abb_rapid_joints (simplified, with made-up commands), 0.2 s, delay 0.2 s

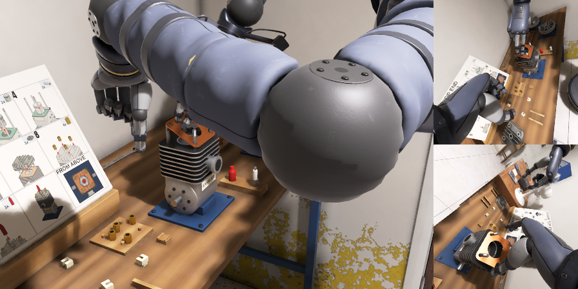R joints 115 32 -124 127 53 -34 35, 446 -21 1040, 33 -8 -94, 24 97 0, 96, tips 15 -11 123, 24 104 125, 7 105 125, -10 40 66, -22 39 59. L joints 83 74 -77 117 102 -61 -18, 459 243 1095, 0 0 -100, -52 86 0, 25, tips 15 -19 125, 15 -74 126, 6 -43 74, -10 -40 66, -22 -39 60. Torso joints 755. Base. Camera 176 841 1380, 24 -88 -42, -97 -25 -1
T_ROB_R: MoveAbsJ [114.9,31.6,-123.7,126.9,52.7,-34.1,35.2], v10, fine, tool0;
T_ROB_R: g_MoveTo 96.0;
T_ROB_R: Set_thumb [14.9,-10.9,123.4];
T_ROB_R: Set_index [23.8,104.0,124.9];
T_ROB_R: Set_middle [6.6,104.6,125.2];
T_ROB_R: Set_ring [-9.8,40.0,65.5];
T_ROB_R: Set_little [-21.7,38.7,59.1];
T_ROB_L: MoveAbsJ [83.1,74.0,-76.7,117.2,102.4,-61.1,-18.1], v10, fine, tool0;
T_ROB_L: g_MoveTo 25.0;
T_ROB_L: Set_thumb [14.8,-18.9,124.7];
T_ROB_L: Set_index [15.1,-74.4,125.7];
T_ROB_L: Set_middle [6.4,-43.4,74.3];
T_ROB_L: Set_ring [-9.8,-40.3,66.1];
T_ROB_L: Set_little [-21.5,-38.8,59.6];
Set_torso [755.2];
Set_base [0.0,0.0,0.0];

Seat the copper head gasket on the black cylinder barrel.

T_ROB_R: MoveAbsJ [111.3,31.6,-124.3,124.5,49.4,-33.3,34.9], v80, fine, tool0;
T_ROB_R: Set_thumb [15.0,-9.9,123.8];
T_ROB_R: Set_index [23.9,103.7,125.3];
T_ROB_R: Set_middle [6.6,104.0,125.2];
T_ROB_R: Set_ring [-9.9,39.9,65.7];
T_ROB_R: Set_little [-21.5,38.8,59.2];
T_ROB_L: g_MoveTo 24.9;
T_ROB_L: Set_thumb [14.7,-18.3,124.8];
T_ROB_L: Set_middle [6.4,-43.4,74.4];
T_ROB_L: Set_ring [-9.8,-40.4,66.2];
T_ROB_L: Set_little [-21.3,-38.8,59.6];
Set_base [0.1,0.0,0.0];
